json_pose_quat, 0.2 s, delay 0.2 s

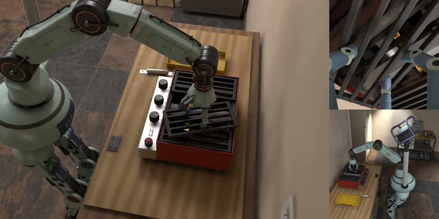R 606 0 1006, 0 0 -100, -37 93 0, 62, tips 0 -51 147, 29 19 145, -26 19 145. Base. Camera 634 -758 1954, -12 62 -77, 98 20 0
{"arm": {"position": [0.606, 0.000, 1.006], "rotation": [0.002, 0.189, -0.982, 0.000], "gripper": 0.062, "thumb": [0.000, -0.051, 0.147], "index": [0.029, 0.019, 0.145], "middle": [-0.026, 0.019, 0.145]}, "base": [0.000, 0.000, 0.000]}

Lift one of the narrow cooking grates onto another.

{"arm": {"position": [0.605, 0.035, 1.017], "rotation": [0.001, 0.156, -0.988, 0.004], "gripper": 0.047, "thumb": [0.000, -0.014, 0.137], "index": [0.022, -0.006, 0.138], "middle": [-0.020, -0.006, 0.138]}}
